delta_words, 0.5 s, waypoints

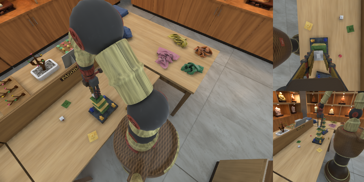R -285 761 414, -8 99 -12, -80 1 60, 34. Base. Camera 1832, 0 87 50, 100 0 0

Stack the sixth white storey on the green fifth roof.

R left 1 down 8 close 10 B500500500
